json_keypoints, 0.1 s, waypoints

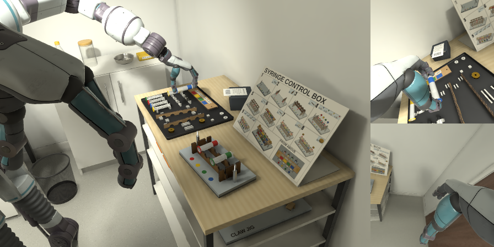R 591 -363 534, 0 0 -100, 100 0 0, 119, tips 21 -14 152, 30 130 154, 6 130 155. L 539 652 132, 0 1 -100, -84 -54 0, 81, tips 21 -9 153, 34 -110 155, 9 -110 155. Base. Camera 769 -581 729, -16 82 -54, 99 14 -7
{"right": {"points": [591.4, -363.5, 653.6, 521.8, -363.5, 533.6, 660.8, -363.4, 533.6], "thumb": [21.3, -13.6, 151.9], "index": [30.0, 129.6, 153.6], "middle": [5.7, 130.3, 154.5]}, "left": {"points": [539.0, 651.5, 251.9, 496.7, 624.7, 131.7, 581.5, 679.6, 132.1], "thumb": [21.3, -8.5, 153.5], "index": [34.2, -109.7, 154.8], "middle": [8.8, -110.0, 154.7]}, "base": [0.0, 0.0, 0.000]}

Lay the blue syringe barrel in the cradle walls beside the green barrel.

{"right": {"points": [590.4, -364.0, 654.2, 521.0, -364.1, 534.2, 660.0, -364.0, 534.2]}, "left": {"points": [599.1, 531.9, 251.4, 563.6, 510.1, 130.9, 636.4, 555.9, 131.9], "thumb": [21.7, -18.0, 153.7], "index": [33.3, -103.8, 154.9], "middle": [8.8, -105.4, 154.5]}, "base": [-0.2, 0.1, 0.000]}
